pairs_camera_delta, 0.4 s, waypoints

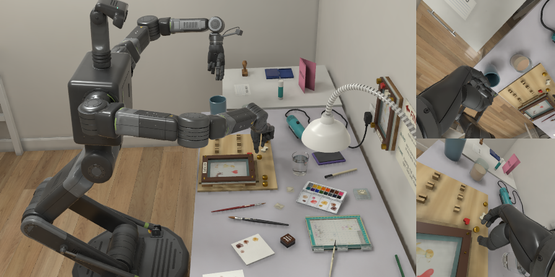R 194 31 1912, 5 85 53, 36 -51 78, 30, tips 15 24 125, 24 69 126, 6 69 125, -10 40 66, -22 39 59. L 46 -278 2181, -8 87 -49, -11 -50 -86, 23, tips 15 -27 124, 24 -66 125, 6 -66 125, -10 -40 66, -21 -39 59. Base. Camera 1117, -5 -85 -53

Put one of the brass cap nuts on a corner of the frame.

R: position x=+2 y=+1 z=+12 rotation rx=+0.1 ry=+0.3 rz=-0.2 grip=-1 thumb thumb_x=+0 thumb_y=+1 thumb_z=+0 index index_x=+0 index_y=+0 index_z=+0 middle middle_x=+0 middle_y=+0 middle_z=+1 ring ring_x=+0 ring_y=+0 ring_z=-1 little little_x=+0 little_y=+0 little_z=+0 | L: position x=+0 y=+0 z=-1 rotation rx=+0.0 ry=+0.0 rz=-0.1 grip=+1 thumb thumb_x=+0 thumb_y=+0 thumb_z=+0 middle middle_x=+0 middle_y=+0 middle_z=+0 little little_x=-1 little_y=+0 little_z=-1 | base forward=+0 left=+0 turn_left=+0.0
